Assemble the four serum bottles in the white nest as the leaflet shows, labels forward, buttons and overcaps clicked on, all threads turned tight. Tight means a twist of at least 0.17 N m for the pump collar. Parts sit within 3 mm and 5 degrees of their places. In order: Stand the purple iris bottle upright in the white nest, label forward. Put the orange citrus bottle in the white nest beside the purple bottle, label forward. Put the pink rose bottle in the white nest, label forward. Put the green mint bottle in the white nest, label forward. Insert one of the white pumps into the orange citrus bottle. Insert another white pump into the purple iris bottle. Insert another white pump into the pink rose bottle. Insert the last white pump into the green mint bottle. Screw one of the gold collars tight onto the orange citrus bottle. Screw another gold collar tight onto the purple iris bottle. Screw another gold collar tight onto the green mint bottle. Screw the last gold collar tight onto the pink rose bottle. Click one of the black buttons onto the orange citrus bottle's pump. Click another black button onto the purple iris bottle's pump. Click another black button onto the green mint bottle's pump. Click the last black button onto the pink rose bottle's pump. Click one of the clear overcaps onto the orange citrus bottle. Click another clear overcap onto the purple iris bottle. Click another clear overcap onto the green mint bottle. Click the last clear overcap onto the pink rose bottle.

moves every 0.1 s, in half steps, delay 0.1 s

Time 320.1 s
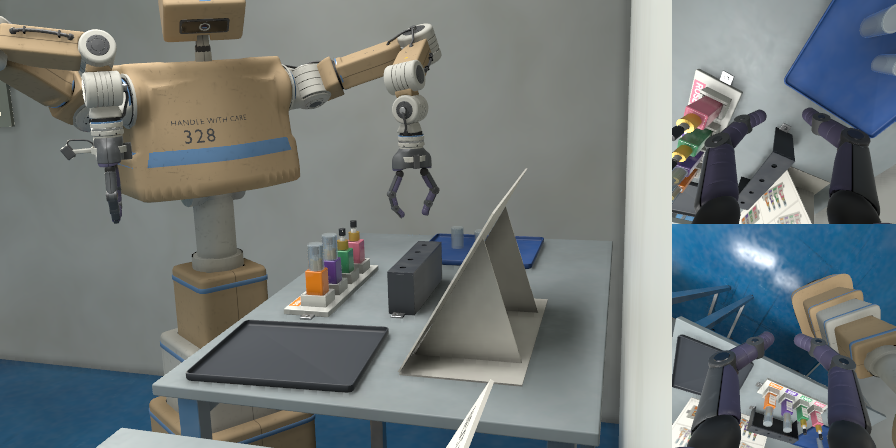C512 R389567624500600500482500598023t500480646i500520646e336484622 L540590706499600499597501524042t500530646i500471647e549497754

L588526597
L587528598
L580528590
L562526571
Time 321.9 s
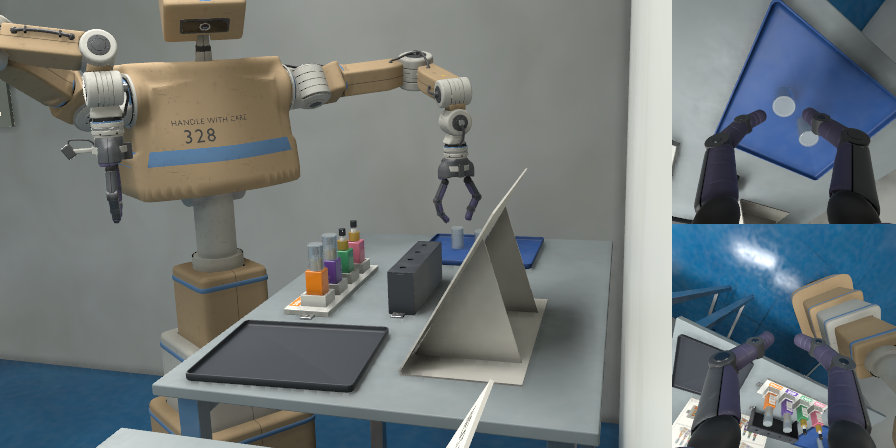C512 R389567624500600500482500598023t500480646i500520646e337484622 L568601736500600500597500524042t500530646i500471647e549512782

L497514502
L497528502
L498536501e505516488
L498534501e504520491
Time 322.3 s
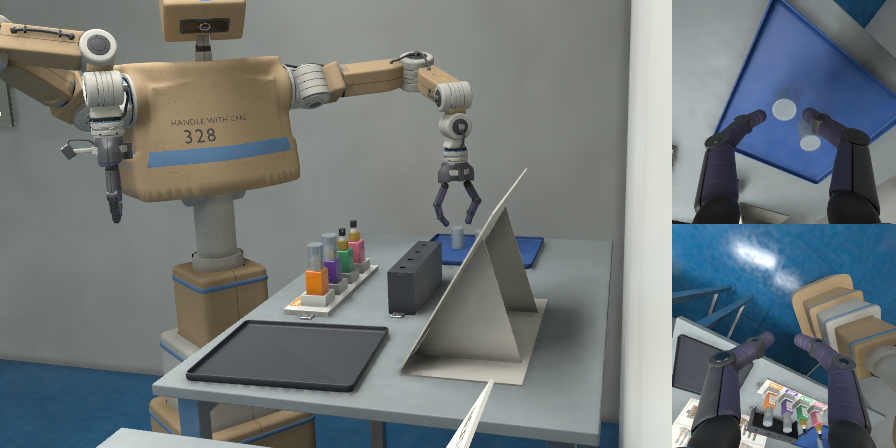C512 R389567624500600500482500598023t500480646i500520646e337484622 L568606736500600500597500524042t500530646i500471647e549514780

L497530502e503518494
L498516501e504512495
hold
hold
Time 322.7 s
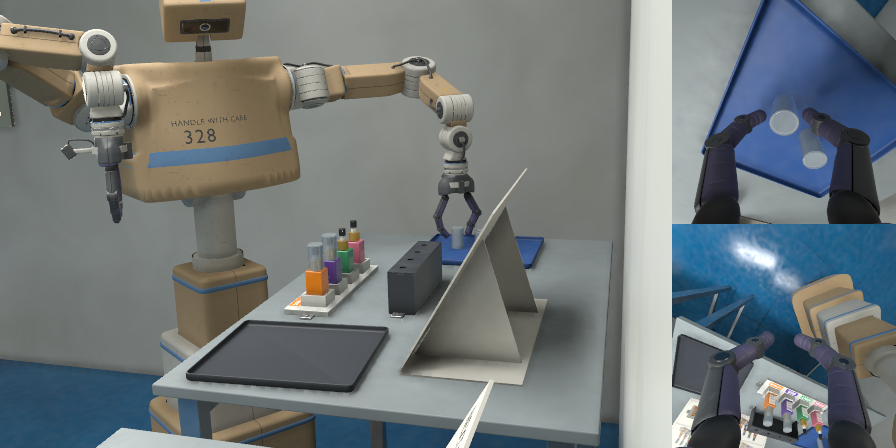C512 R389567624500600500482500598023t500480646i500520646e337484622 L568611736500600500597500524042t500530646i500471647e550516780

hold
Lt500495500i500505500
hold
Lt500495500i500505500
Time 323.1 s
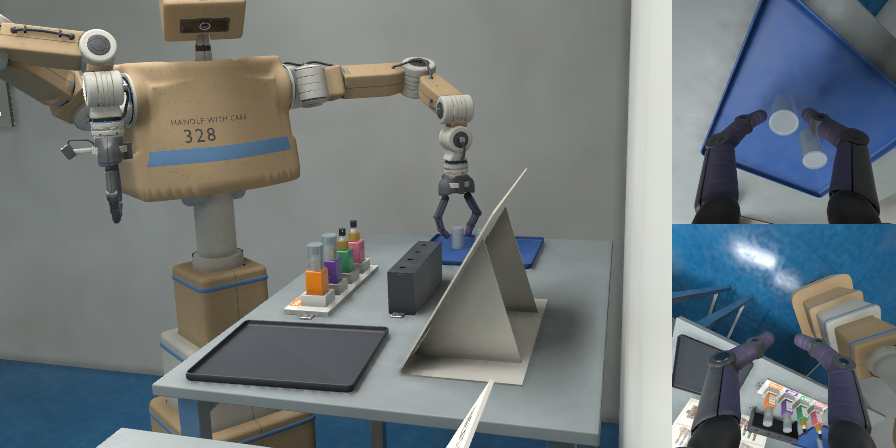C512 R389567624500600500482500598023t500480646i500520646e337484622 L568611736500600500597500524035t500526646i500474647e550516780

Lt500495500i500505500
Lt500495500i500505500
Lt500495500i500505500
Lt500497499i500505498
Lt500493497i500512495
